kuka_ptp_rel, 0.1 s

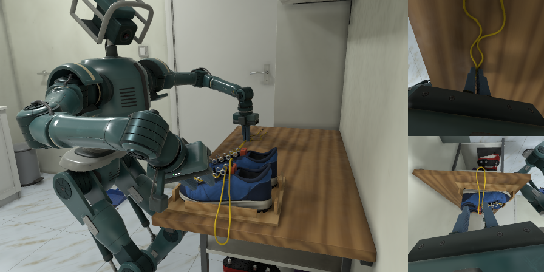R joints 80 58 -72 52 -52 93 70, 543 -388 171, 10 74 -67, -94 -14 -30, 30. L joints 73 79 -85 105 -99 79 107, 405 426 29, 3 4 -100, 99 -16 2, 5. Torso joints 302. Base. Camera 795 -931 435, -39 88 -27, 92 40 -3

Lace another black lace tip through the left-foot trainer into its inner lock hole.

L: PTP_REL {A1 -0.08, A2 0.18, A3 0.13, A4 -1.31, A5 -1.51, A6 -0.46, A7 -2.90}
L: GRIP(0.0)
